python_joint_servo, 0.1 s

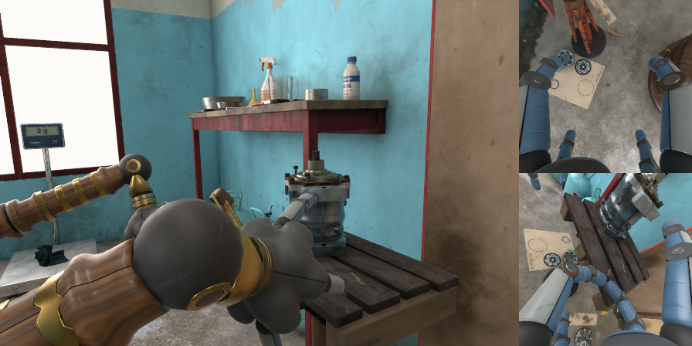R joints 38 -8 -26 121 40 -70 44, 659 -153 587, 72 50 -48, 57 -82 0, 3, tips 0 -11 164, 129 0 171, 0 12 164, -129 0 171. L joints -80 -17 82 112 40 -98 73, 538 245 451, 13 -38 -91, -48 -83 28, 195, tips 0 110 179, 110 0 179, 0 -110 179, -110 0 179. Torso joints 66. Camera 393 -535 820, 46 88 -15, 88 -47 -3
right.servo_j([0.655, -0.142, -0.462, 2.112, 0.697, -1.219, 0.765])
right.gripper.move(0.003)
right.move_thumb(0.000, -0.011, 0.164)
right.move_index(0.129, 0.000, 0.171)
right.move_middle(0.000, 0.012, 0.164)
right.move_ring(-0.129, 0.000, 0.171)
left.servo_j([-1.396, -0.301, 1.426, 1.959, 0.701, -1.716, 1.266])
left.gripper.move(0.195)
left.move_thumb(0.000, 0.110, 0.179)
left.move_index(0.110, 0.000, 0.179)
left.move_middle(0.000, -0.110, 0.179)
left.move_ring(-0.110, 0.000, 0.179)
torso.move(0.066)

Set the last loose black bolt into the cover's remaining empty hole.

right.servo_j([0.659, -0.145, -0.454, 2.125, 0.703, -1.235, 0.761])
right.gripper.move(0.000)
right.move_thumb(0.000, -0.007, 0.161)
right.move_index(0.130, 0.000, 0.170)
right.move_middle(-0.001, 0.006, 0.159)
right.move_ring(-0.129, 0.000, 0.170)
left.servo_j([-1.396, -0.300, 1.426, 1.959, 0.700, -1.716, 1.266])
